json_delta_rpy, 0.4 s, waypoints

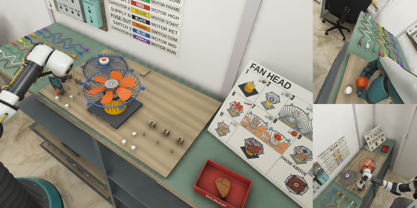R 461 -198 28, 0 0 -100, 43 90 0, 27, tips 16 26 124, 24 67 125, 6 68 125, -10 40 59, -21 40 54. Base. Camera -34 -890 731, 62 29 -72, 44 -90 1

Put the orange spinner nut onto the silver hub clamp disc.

{"arm": {"position": {"x": 8.7, "y": -23.9, "z": 47.1}, "rotation": {"roll": 0.0, "pitch": 0.3, "yaw": 2.3}, "grip": 0.13, "thumb": {"thumb_x": 1.0, "thumb_y": 16.0, "thumb_z": -4.0}, "index": {"index_x": -1.1, "index_y": -7.5, "index_z": -1.6}, "middle": {"middle_x": 0.0, "middle_y": -8.0, "middle_z": -2.1}, "ring": {"ring_x": -0.2, "ring_y": 0.6, "ring_z": -1.8}, "little": {"little_x": 0.0, "little_y": 0.5, "little_z": -2.0}}, "base": {"forward": 0.0, "left": -0.1, "turn_left": 0.0}}
